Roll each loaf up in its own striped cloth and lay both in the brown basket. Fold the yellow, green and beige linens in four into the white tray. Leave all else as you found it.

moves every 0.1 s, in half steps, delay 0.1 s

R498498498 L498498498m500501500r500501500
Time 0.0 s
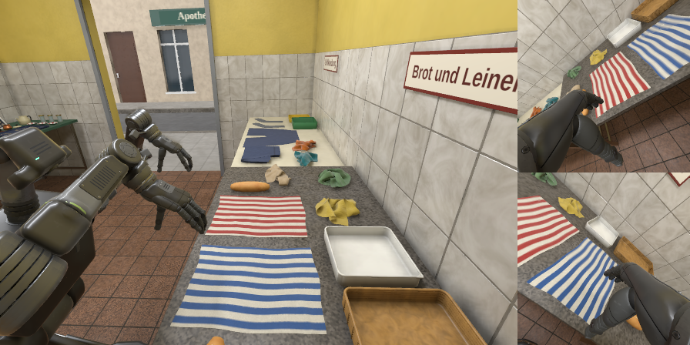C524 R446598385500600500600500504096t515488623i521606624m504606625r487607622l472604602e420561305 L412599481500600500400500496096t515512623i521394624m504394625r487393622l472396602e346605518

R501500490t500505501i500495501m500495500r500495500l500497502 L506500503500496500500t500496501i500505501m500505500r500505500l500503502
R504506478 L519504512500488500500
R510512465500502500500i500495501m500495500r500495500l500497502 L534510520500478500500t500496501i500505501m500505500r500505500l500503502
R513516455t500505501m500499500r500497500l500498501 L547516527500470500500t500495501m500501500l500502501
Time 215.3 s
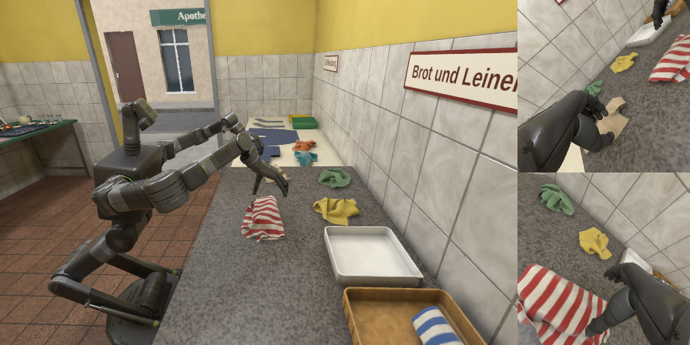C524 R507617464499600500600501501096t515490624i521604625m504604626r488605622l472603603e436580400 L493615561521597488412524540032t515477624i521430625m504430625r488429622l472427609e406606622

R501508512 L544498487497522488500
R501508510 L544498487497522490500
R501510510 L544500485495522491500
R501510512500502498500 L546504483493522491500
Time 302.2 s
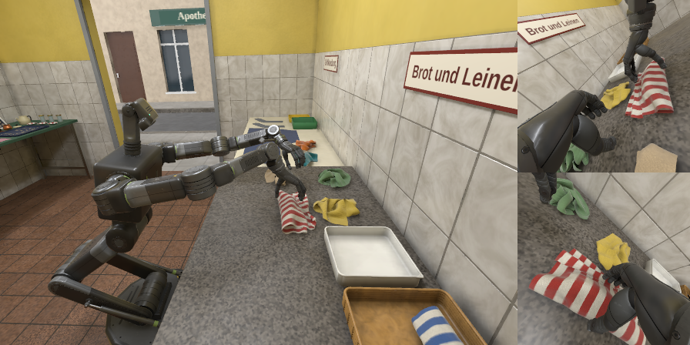C524 R528635486492600499600508503084t515497624i521596626m504596625r487596622l472597606e449589430 L540624541524590463450544574049t515485624i521421625m504421626r488420621l472418609e443607578

R498508498
R498508498
R498510498
R496510498
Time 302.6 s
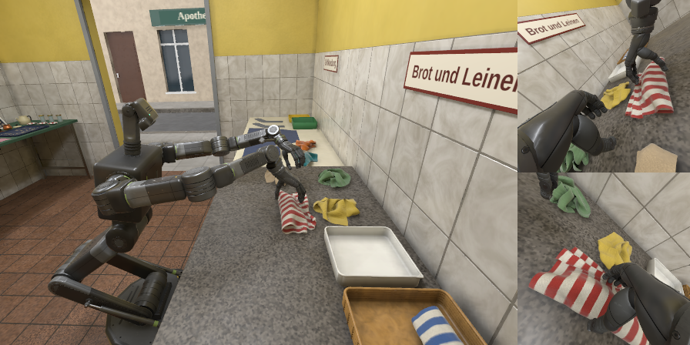C524 R528637486492600499600508503084t515497624i521596626m504596625r487596622l472597606e449590430 L540624541524590463450544574049t515485624i521421625m504421626r488420621l472418609e443607578

R496510498
R498508500
R498510500
R496510500
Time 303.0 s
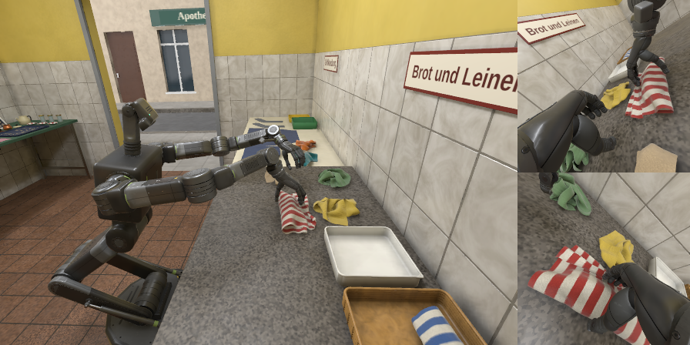C524 R528640486492600499600508503084t515497624i521596626m504596625r487596622l472597606e449591429 L540624541524590463450544574049t515485624i521421625m504421626r488420621l472418609e443607578

R496510500
R498508500
R498510500
R496508498
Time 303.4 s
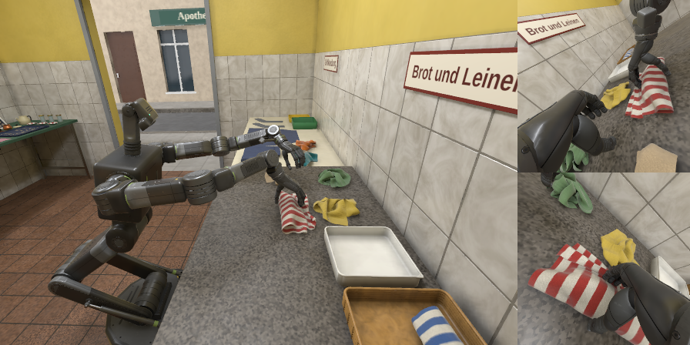C524 R528642486492600499600508503084t515497624i521596626m504596625r487596622l472597606e449593429 L540624541524590463450544574049t515485624i521421625m504421626r488420621l472418609e443607578

R496508498
R498508498
R498506500
hold
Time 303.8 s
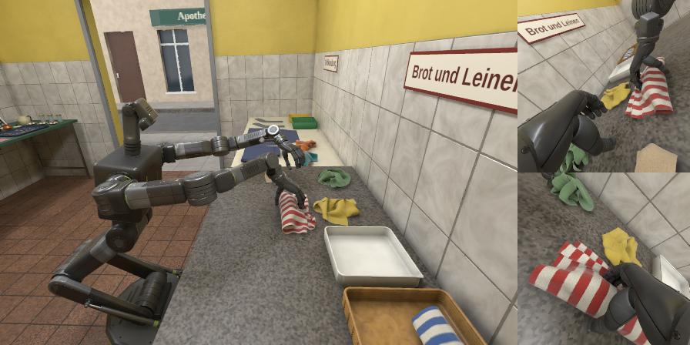C524 R528644486492600499600508503084t515497624i521596626m504596625r487596622l472597606e450594429 L540624541524590463450544574049t515485624i521421625m504421626r488420621l472418609e443607578

hold
hold
Rt500502501
R498498498501500494500t500507501i500496500m500495500r500496500l500496502
R498498498501500490500t500506500
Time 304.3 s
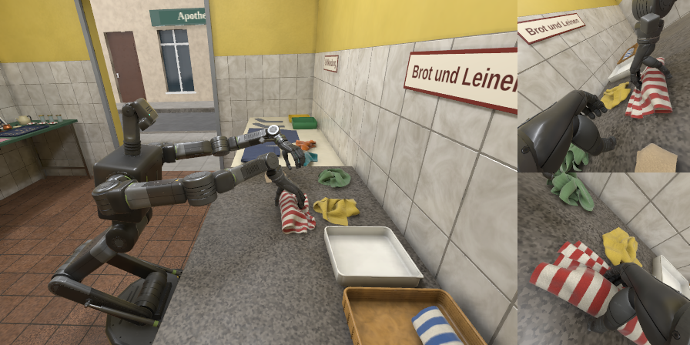C524 R528644486494600499600506503080t515499625i521595626m504595625r487596622l473596606e449594428 L540624541524590463450544574049t515485624i521421625m504421626r488420621l472418609e443607578

R498496498501500488500i500496500m500495500r500496500l500496502
R498496498501500488500t500503500i500496500m500495500r500496500l500496501
R496498498501500492500t500505500i500496500m500495500r500496500l500496501
R496498498i500496500m500495500r500496500l500495501
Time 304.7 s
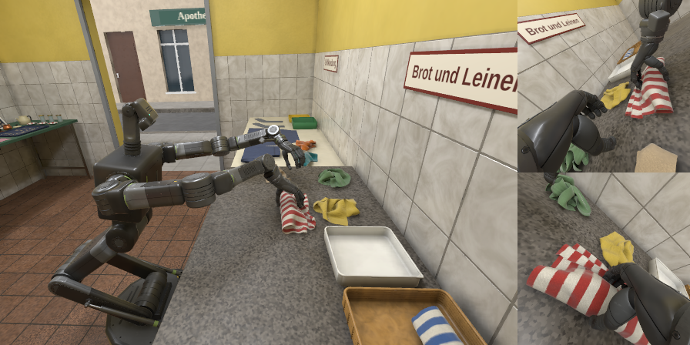C524 R528644486501600500600499503068t515505625i521589626m504588625r487590622l473588610e449593425 L540624541524590463450544574049t515485624i521421625m504421626r488420621l472418609e443607578

Rt500504500i500496500m500495500r500496500l499498500
Rt500504500i500496500m500495500r500496500l499500499
Rt500504500i500496500m500495500r500495500l499502498
Rt500504500i500496500m500495500r500495500l499503498
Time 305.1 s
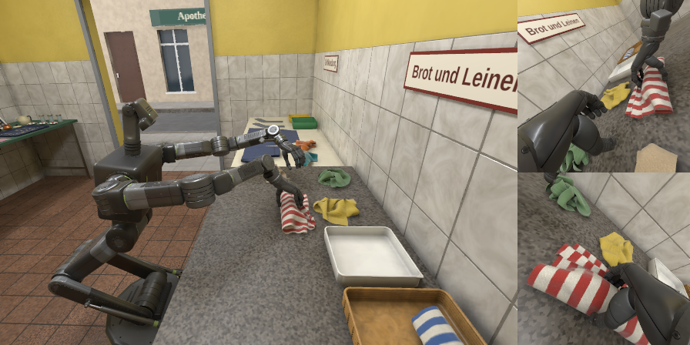C524 R528644486501600500600499503059t515509624i521585626m504583625r487585622l473584611e449593425 L540624541524590463449544574049t515485624i521421625m504421626r488420621l472418609e443607578

Rt500504500i500495500m500495500r500495500
Ri500495500m500495500r500495500l500497499
Rt500499500i500495500m500494500r500495500l500495500
Rr500495500l500494500
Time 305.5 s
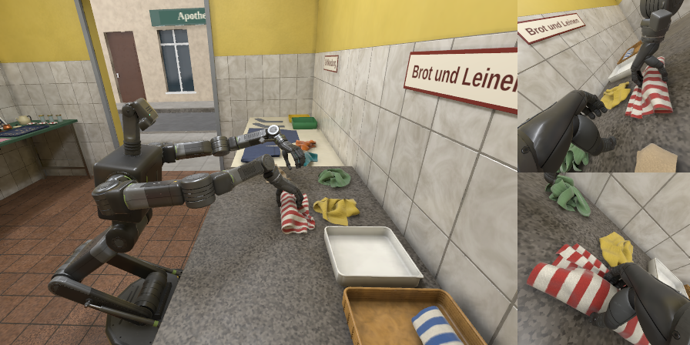C524 R528644486501600500600499503058t515508625i521581626m504580626r487579622l473582609e449593425 L540624541524590463450544574049t515485624i521421625m504421626r488420621l472418609e443607578

Ri500495500m500494500r500494500l500494500
Rt500501500i500495500m500494499r500494500l500494500
Rt500501500i500494500m500494499r500494500l500494500
Ri500494500m500494499r500494499l500495500
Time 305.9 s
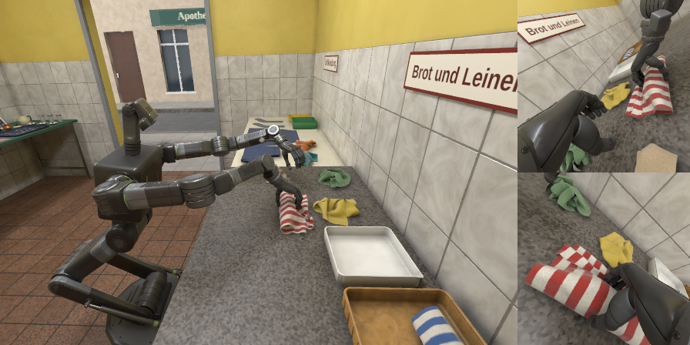C524 R528644486501600500600499503058t515503624i521576626m504575626r487573622l473574609e449593425 L540624541524590463450544574049t515485624i521421625m504421626r488420621l472418609e443607578

Rt500502500i500494500m500494500r500494499l500495500
Ri500493499r500494499l500495500
Rt499503500i500493499m500494499r500494500l500495500
Ri500493499m500493499l500495500
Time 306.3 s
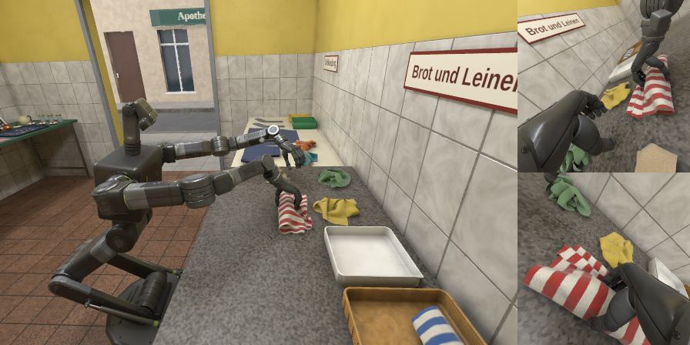C524 R528644486501600500600499503057t516499624i521572626m504571626r487569622l473569609e449593425 L540624541524590463450544574049t515485624i521421625m504421626r488420621l472418609e443607578

Rt499503500i500498499r500494500l500495500
Ri500499500m500494500r500493499l500495500
Rt498505500i500498499m500498499r500497499l500499500
Rt498511501i500495500m500498499
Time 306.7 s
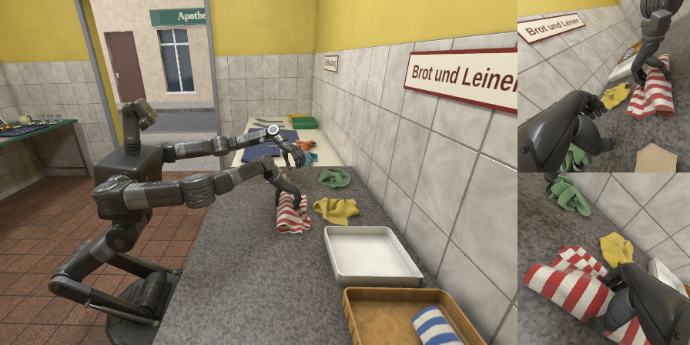C524 R528644486501600500600499503057t518498624i521571625m504568626r487565622l472565609e449593425 L540624541524590463450544574049t515485624i521421625m504421626r488420621l472418609e443607578

Rt497503500i500498500m500496499r501496499l500498500
Ri500495500m500494499r501494500l500495500
Ri500494499l500495500
Rt497503500m500493499r500493499l500494500
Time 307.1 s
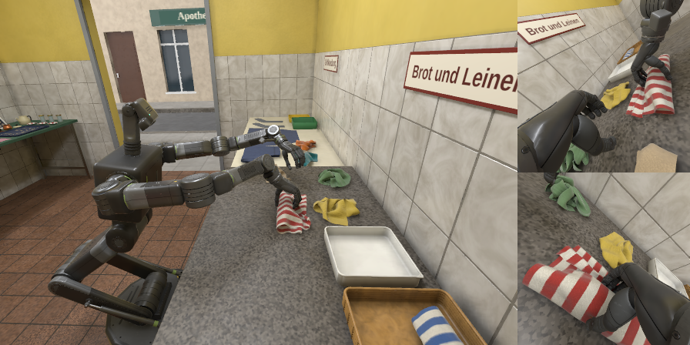C524 R528644486501600500600499503057t518496624i521569626m503567626r487564623l472563610e449593425 L540624541524590463449544574049t515485624i521421625m504421626r488420621l472418609e443607578

Rt497503500i500494499r500492499l501494500
Ri500495500m501493499r500492499l501493500
Rt497504500i500495500m501493499r501492499l501493499
Rt496504501i500495500m501493499r501497499l501492499
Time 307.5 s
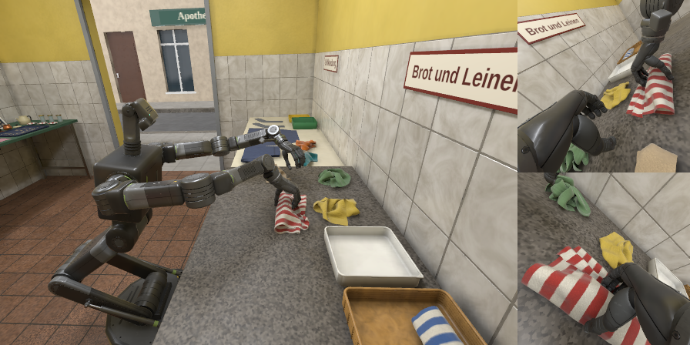C524 R528644486501600500600499503056t520493624i521566626m504563626r487559623l471557610e449593425 L540624541524590463450544574049t515485624i521421625m504421626r488420621l472418609e443607578

Ri500494500m500493499l501492499
Rt495505501i500493500m500493499
Rt496505501i500493499m500493499l502498499
Ri500492499m500492499
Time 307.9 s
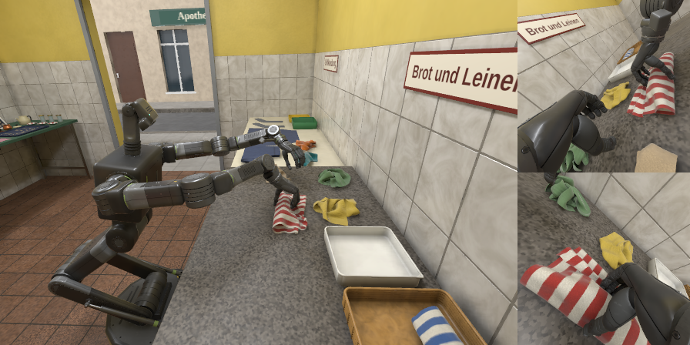C524 R528644486501600500600499503056t519489623i521561627m504559627r488557622l471553610e449593425 L540624541524590463450544574049t515485624i521421625m504421626r488420621l472418609e443607578

Ri500495499m500496499r500499500l502500499
Rt496513503i499493498m500495498r500499499
Rt497519503i499490496m501494496r500498499l501498499
Rt497522503i499489496m501493496l501498499
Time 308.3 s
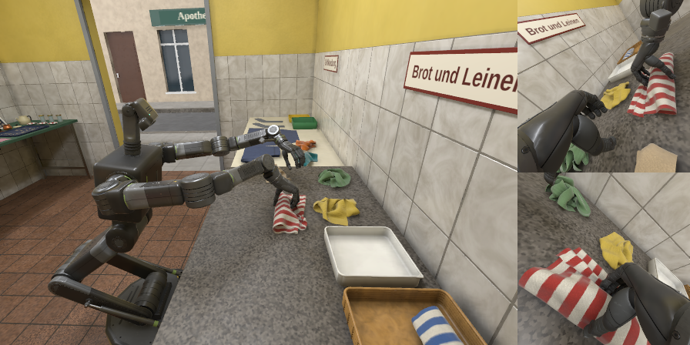C524 R528644486501600500600499503056t518488623i521560626m503558627r488556621l472553609e449593425 L540624541524590463449544574049t515485624i521421625m504421626r488420621l472418609e443607578

Rl501499500
hold
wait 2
Rl501498499
hold
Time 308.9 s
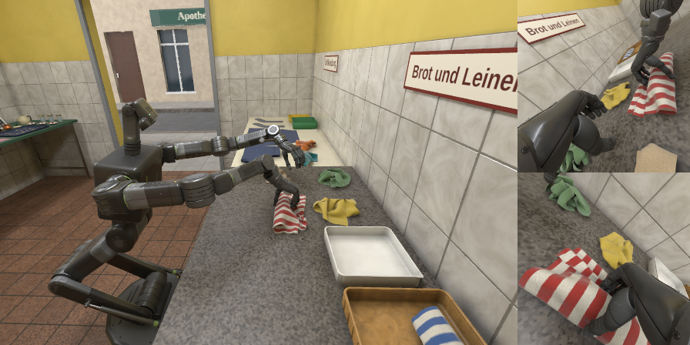C524 R528644486501600500600499503056t518489623i521561626m504558627r488556621l472553610e449593425 L540624541524590463450544574049t515485624i521421625m504421626r488420621l472418609e443607578

hold
Rl501499500
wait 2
R498494498
R498486500500498498500
R498478500
R498470498l501498499
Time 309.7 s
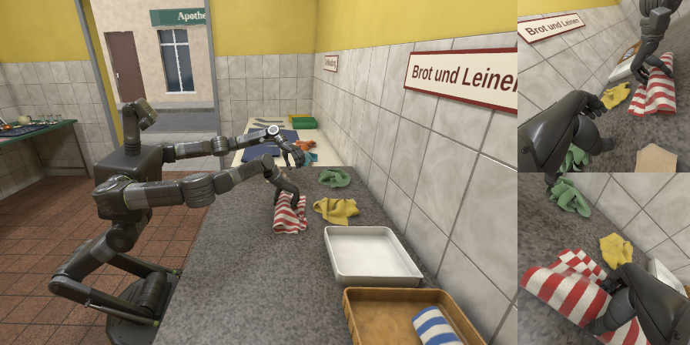C524 R528642486502600500600498504055t518489623i521561626m504559627r488556621l472553610e449592425 L540624541524590463450544574049t515485624i521421625m504421626r488420621l472418609e443607578

R498468498
R498468500
R498472500
R500470500
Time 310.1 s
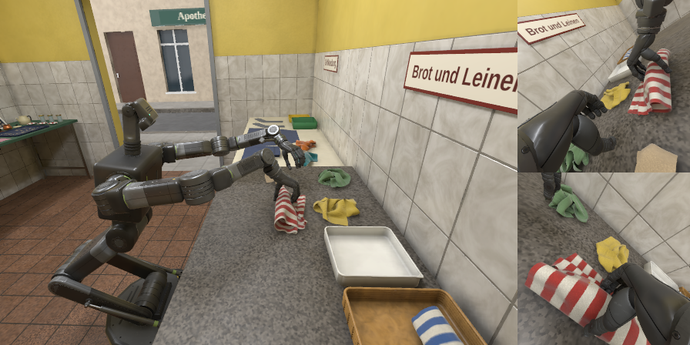C524 R528636486502600500600498504055t518489623i521561626m504559627r488556621l472553609e448590425 L540624541524590463450544574049t515485624i521421625m504421626r488420621l472418609e443607578

R500470498
R500470498
R500472500
R500472500
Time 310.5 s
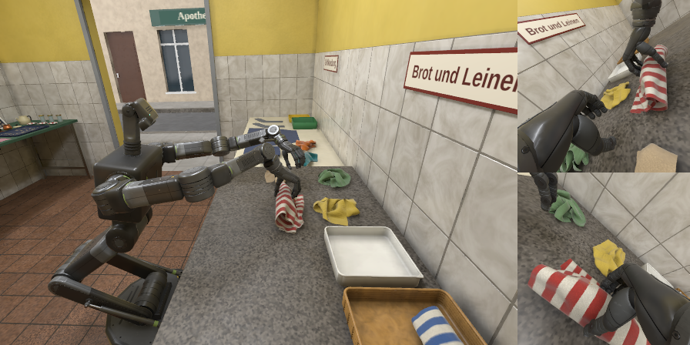C524 R529631486502600500600498504055t518489623i521561626m504559627r488556621l472553609e448587426 L540624541524590463450544574049t515485624i521421625m504421626r488420621l472418609e443607578

R500472500
R500476498
R498480498
R498486498
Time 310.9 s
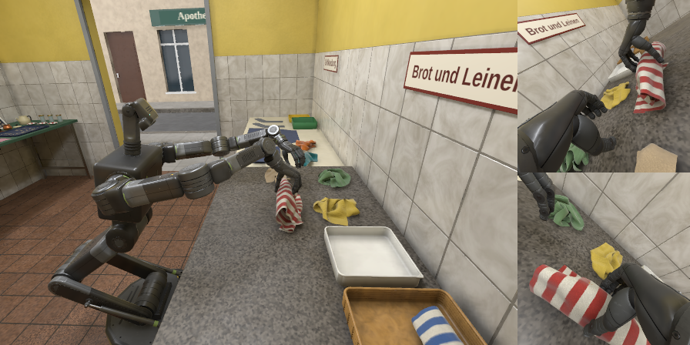C524 R529626486502600500600498504055t518489623i521561626m504559627r488556621l472553609e448586428 L540624541524590463450544574049t515485624i521421625m504421626r488420621l472418609e443607578

hold
hold
R498496498
hold
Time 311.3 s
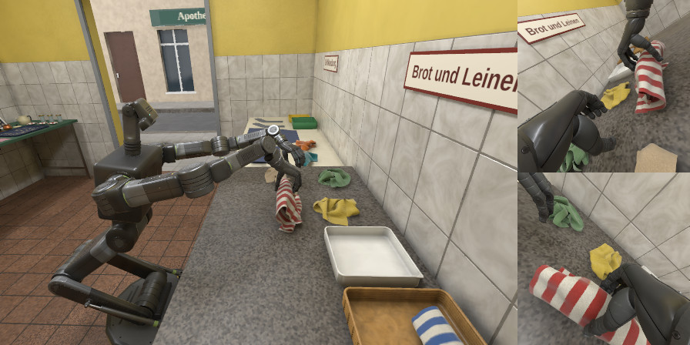C524 R530626486502600500600498504055t518489623i521561626m504559627r488556621l472553609e448585428 L540624541524590463450544574049t515485624i521421625m504421626r488420621l472418609e443607578

hold
hold
hold
hold
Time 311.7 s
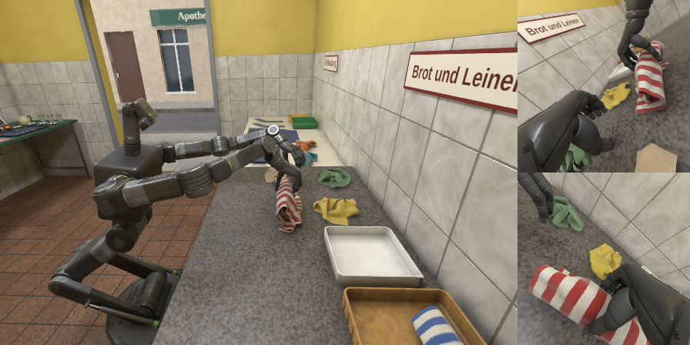C524 R530626486502600500600498504055t518489623i521561626m504559627r488556621l472553609e448585428 L540624541524590463450544574049t515485624i521421625m504421626r488420621l472418609e443607578

hold
R498488500498500498500
R500476500
R502464498500498496500
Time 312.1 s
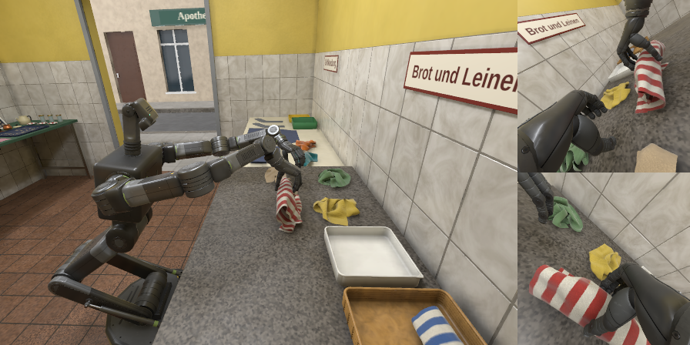C524 R530624486503600500600497504055t518489623i521561626m504559627r488556621l472553609e447584428 L540624541524590463450544574049t515485624i521421625m504421626r488420621l472418609e443607578

R504458498501496494500
R504456498501496494500
R504456500501496494500
R504456498501498494500
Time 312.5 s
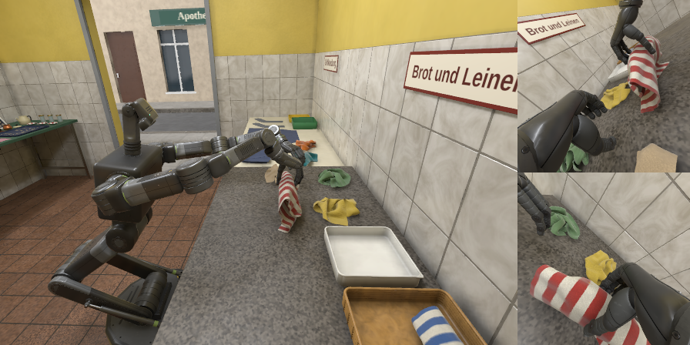C524 R531615486507600501600493507055t518489623i521561626m504558627r488556621l472553609e447581429 L540624541524590463450544574049t515485624i521421625m504421626r488420621l472418609e443607578

R504456498501498494500
R504458498499496494500
R504456498
R502458498500498496500
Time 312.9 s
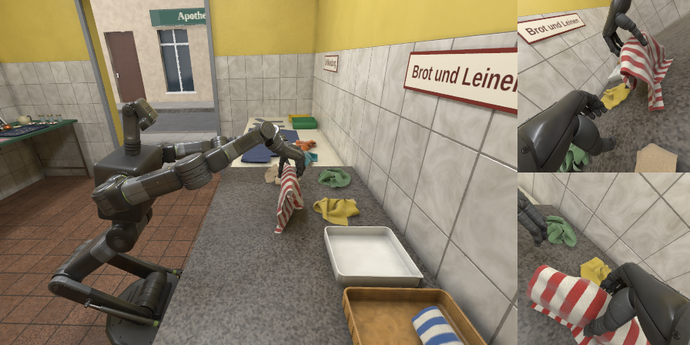C524 R533606486511599500599489509055t518489623i521561626m504558627r488556621l472553609e446578431 L540624541524590463449544574049t515485624i521421625m504421626r488420621l472418609e443607578

R502464498501498494500
R502472498
R500478498500498498500
R498486500
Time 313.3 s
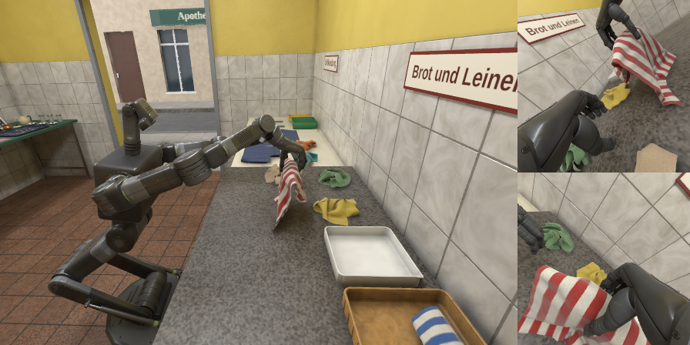C524 R534601486513599501599486510055t518489623i521561626m504558627r488556621l472553609e445576432 L540624541524590463450544574049t515485624i521421625m504421626r488420621l472418609e443607578

hold
hold
hold
hold
